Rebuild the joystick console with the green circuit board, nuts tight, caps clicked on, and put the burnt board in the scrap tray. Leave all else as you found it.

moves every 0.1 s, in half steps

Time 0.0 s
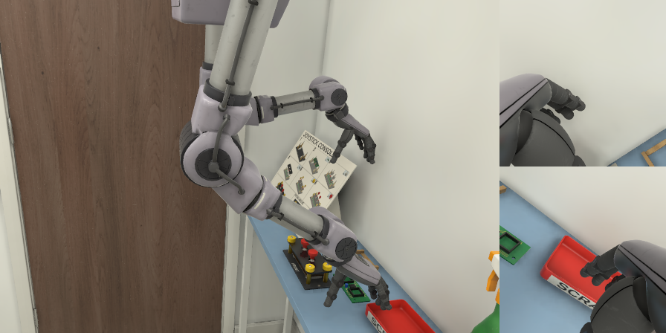C520 R567652450500600500598500522096t515488623i526605624m505606625r484606622l460602603e488555408 L580599542500600500403500477096t515512623i526395624m505394625r484394622l460398603e482559508

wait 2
Rr501490501l500498501
Rr504458494l505476507
Rr505437467l511447495
Rr503449447l512440467
Rr501478457l507462454
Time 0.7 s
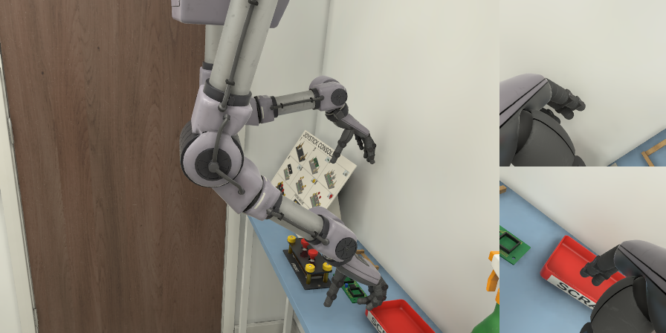C520 R567652450500600500598500522096t515488623i526605624m505606625r489543591l472548597e488555408 L580599542500600500403500477096t515512623i526395624m505394625r484394622l460398603e482559508

Rr500496479l501490466
Rr500499493l499502485
Rr500500495l500501494
Rt500503501i500497501m500496500l500500496 L493494490498506501500
Rt500507501i499493501m500493500 L483484475497516504500
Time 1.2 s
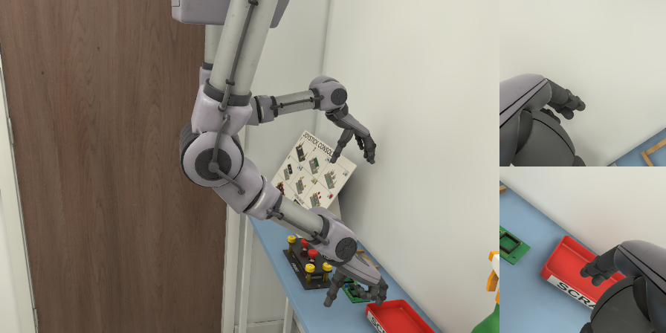C520 R567652450500600500598500522096t515488623i526605625m505605625r489540566l473538560e488555408 L580598542500600500402500479096t515512623i526395624m505394625r484394622l460398603e482559508

Rt500510501i499490501m500490500 L470474459498528505500
Rt500511501i499490500m500489500 L459466447498538505500
Rt500510500i499490500m500489500 L450458438496546505500
Rt500511500i499490500m500489500 L445450434496552502500
Rt500511500i499490500m500489500 L446448436497554499500
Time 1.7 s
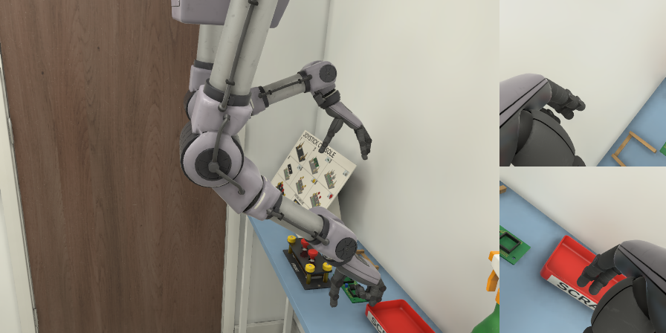C520 R567652450500600500598500522069t515504625i524588626m505589625r489540566l473538559e488555408 L568588527496600499401497516096t515512623i526395624m505394625r484394622l460398603e475558503

Rt500511500i499490500m500489500 L446450440496554497500
Rt500511500i499490500m500489500 L450452447498550496500
Rt500509500i500496500m500495500 L456460458500542496500
Rt500502500i500495500m500495500 L472474472498528496500
Rt500503500 L490490489
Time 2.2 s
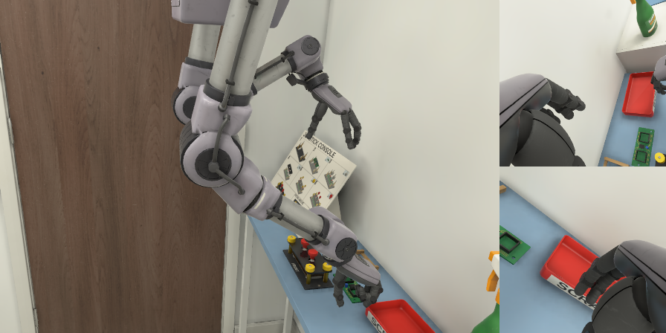C520 R567652450500600500598500522043t515519625i523577626m505576625r489540566l473538559e488555408 L556577515500600500415500553096t515512623i526395624m505394625r484394622l460398603e469557500

Rt500504499i500496499m500497499 L499498498
Rt501516497i499491498m500492498r500500498l500500498
Rt499500500i500500499m500501500r500501500l500499500
Rt500496501i500502501m500502501l500500501 B499502503
Rr500500501l500500501 B497506510
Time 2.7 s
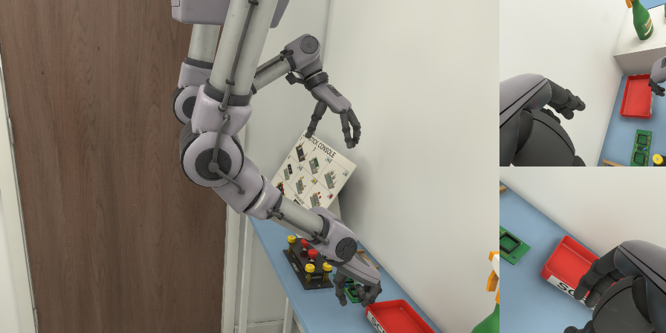C520 R567652450500600500598500522034t515523624i523572625m505572625r489540566l473537559e488555408 L556577515500600500416500554096t515512623i526395624m505394625r484394622l460398603e469557501

L498500501 B495511520
B492517531
B489523541
B486528549
B483532557
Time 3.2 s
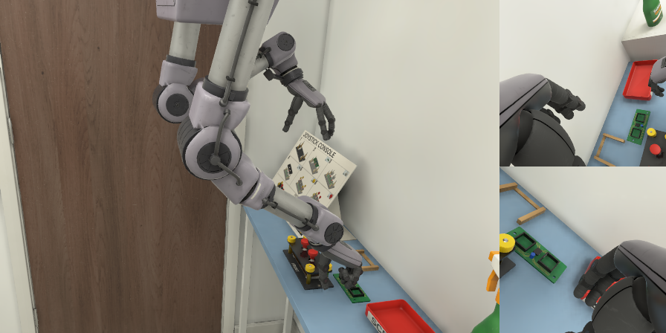C520 R559652469500600500594500534038t515520625i523573626m505573625r489540566l473538559e486555417 L540577531500600500410500543096t515512623i526395624m505394625r484394622l460398603e455557506

B481536564
B480538569
B478540573
B477542577
B476543579
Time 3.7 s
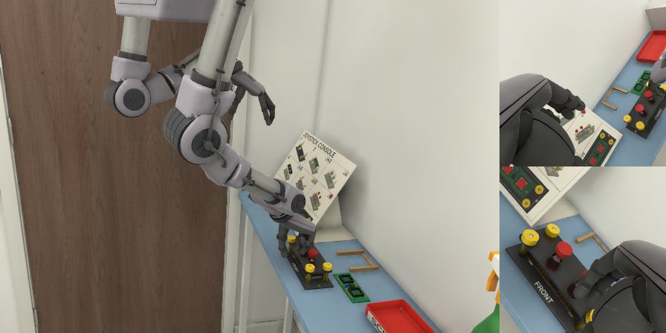C520 R535652503500600500582500558038t515520625i523573626m505573625r489540566l473538559e478555434 L499577559500600499401500517096t515512623i526395624m505394625r484394622l460398603e424557512

B476544581
B477543579
B477542577
B478539572
B480536566
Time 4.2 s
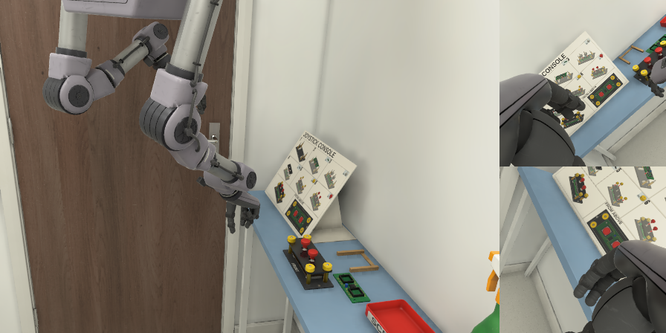C520 R498652533500600500561500579038t515520625i523573626m505573625r489540566l473538559e464555450 L448577576501600500401501487096t515512623i526395624m505394625r484394622l460398603e389557509

B483533561
B485530554
B487526547
B489521538
B492516528
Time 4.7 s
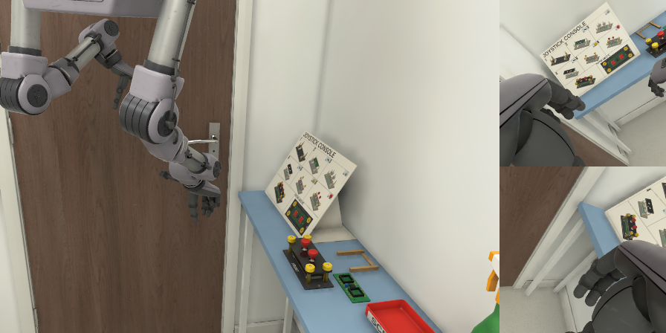C520 R469652546500600500545500589038t515520625i523573626m505573625r489540566l473538559e453555458 L412577578501600500405500468096t515512623i526395624m505394625r484394622l460398603e368557501

B496510518
B499504507
hold
hold
hold
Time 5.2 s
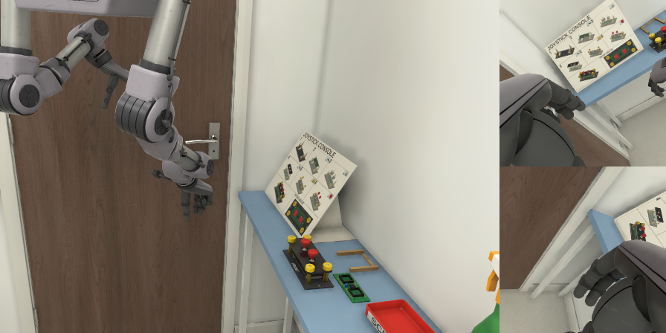C520 R465652547500600500542500591038t515520625i523573626m505573625r489540566l473538559e451555459 L407577578500600500406500465096t515512623i526395624m505394625r484394622l460398603e365557499

hold
hold
R504500498
R509502495501502497500
R516502492503504496500
R523502488504506495500
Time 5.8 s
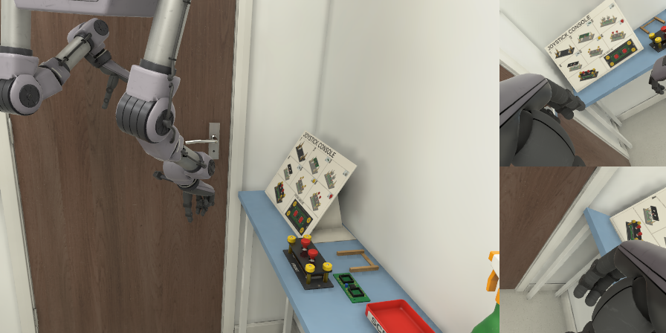C520 R468652546502600502544498590038t515520625i523573626m505573625r489540566l473538559e452555458 L407577578500600500406500465096t515512623i526395624m505394625r484394622l460398603e365557499

R532502483506508495500
R536502483507508492500
R542502481507508492500
R547498478510508493500
R552496475513508491500
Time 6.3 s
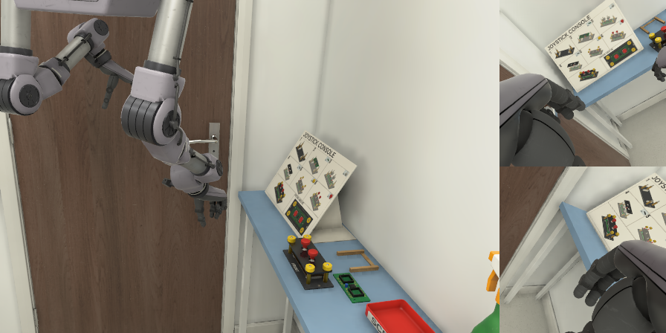C520 R479652541509599509550487586038t515520625i523573626m505573625r489540566l473538559e455555453 L407577578500600500406500465096t515512623i526395624m505394625r484394622l460398603e365557499

R556494473515508490500
R556492473516506492500
R556488473517504493500
R557486471518502495500
R557482471519500497500
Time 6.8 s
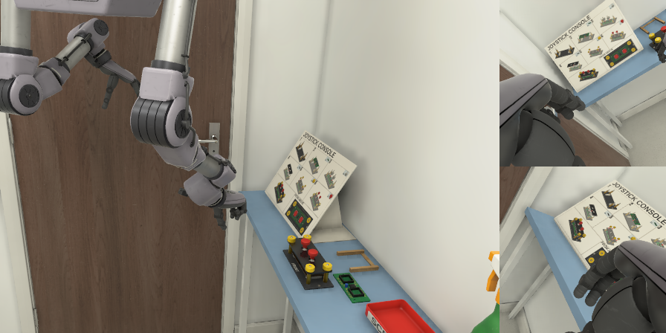C520 R495649534515596525552471580038t515520625i523573626m505573625r489540566l473538559e462554444 L407577578500600500406500465096t515512623i526395624m505394625r484394622l460398603e365557499

R553478472518498500500
R550476470517494502500
R547474469515490503500
R542474467513488507500e528484463
R539472466511488512500e528484463
